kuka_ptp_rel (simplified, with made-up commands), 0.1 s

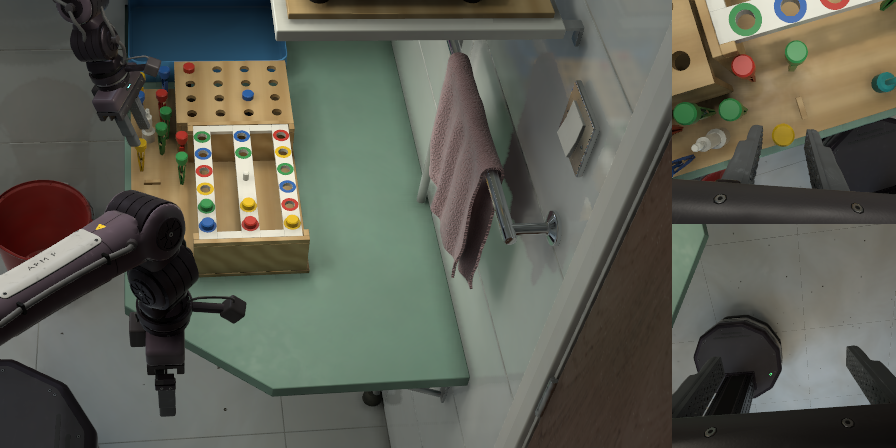R joints 140 61 -133 117 -82 20 138, 420 -308 1063, 0 0 -100, 0 -100 0, 110. L joints 80 96 -113 124 -40 -17 87, 362 350 853, 32 -12 -94, -35 -94 0, 37. Torso joints 759. Base. Camera 446 -1114 2317, 14 64 -76, 99 -10 9

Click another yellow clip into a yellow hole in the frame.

R: PTP_REL {A1 -0.04, A2 -0.07, A3 0.01, A4 -0.05, A5 0.03, A6 0.02, A7 0.01}
L: PTP_REL {A1 -1.16, A2 -1.18, A3 -0.89, A4 -1.20, A5 2.14, A6 -0.26, A7 -0.61}
L: GRIP(0.3)
